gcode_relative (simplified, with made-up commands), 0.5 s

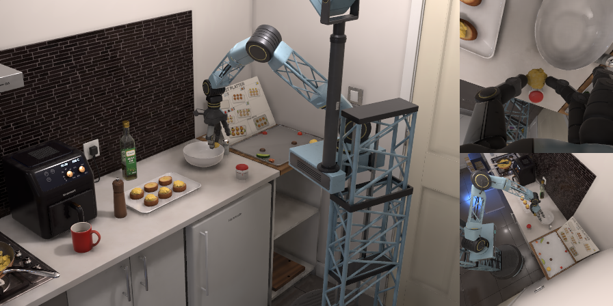R 625 355 168, 1 0 -100, 67 -75 1, 35, tips 0 -30 176, 30 111 168, 0 29 178, -30 111 167. Camera -1778 1578 1354, 80 -43 -42, -48 -88 0

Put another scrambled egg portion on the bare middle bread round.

G91 G1 X-19.3 Y116.5 Z-13.6 A-0.1 B-0.2 C8.4 S20.4
